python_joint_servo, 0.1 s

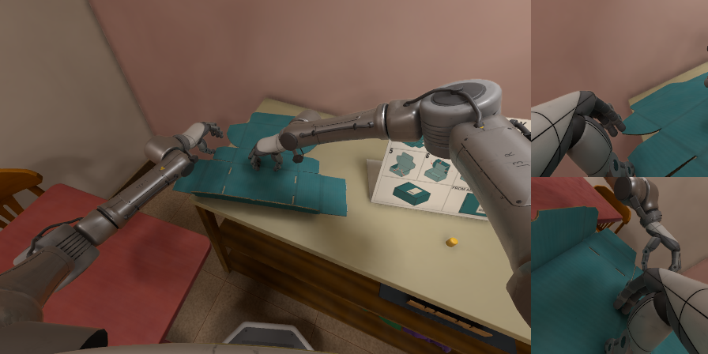R joints 78 27 -101 78 101 -22 -26, 669 41 19, 7 0 -100, 14 99 1, 46, tips 13 19 134, 25 81 135, 6 82 135, -11 82 131. L joints 26 35 -34 82 34 -20 22, 762 237 33, 40 -33 -86, -85 23 -48, 47, tips 13 -19 134, 25 -81 135, 7 -82 135, -11 -82 131. Torso joints 771. Base. Head 4 52. Camera 126 6 663, 61 4 -79, 7 -100 0
right.servo_j([1.370, 0.468, -1.764, 1.368, 1.770, -0.381, -0.453])
right.gripper.move(0.046)
right.move_thumb(0.013, 0.019, 0.134)
right.move_index(0.025, 0.081, 0.135)
right.move_middle(0.006, 0.082, 0.135)
right.move_ring(-0.011, 0.082, 0.131)
left.servo_j([0.453, 0.608, -0.587, 1.434, 0.596, -0.356, 0.376])
left.gripper.move(0.047)
left.move_thumb(0.013, -0.019, 0.134)
left.move_index(0.025, -0.081, 0.135)
left.move_middle(0.007, -0.082, 0.135)
left.move_ring(-0.011, -0.082, 0.131)
torso.move(0.771)
base.move(0.000, 0.000, 0.000)
head.move(0.070, 0.909)

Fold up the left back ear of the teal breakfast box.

right.servo_j([1.352, 0.452, -1.768, 1.344, 1.767, -0.378, -0.465])
right.gripper.move(0.044)
right.move_thumb(0.014, 0.024, 0.134)
right.move_index(0.025, 0.087, 0.135)
right.move_middle(0.006, 0.081, 0.135)
left.servo_j([0.458, 0.625, -0.579, 1.473, 0.667, -0.352, 0.413])
left.gripper.move(0.045)
left.move_thumb(0.014, -0.019, 0.134)
left.move_ring(-0.011, -0.083, 0.131)
torso.move(0.770)
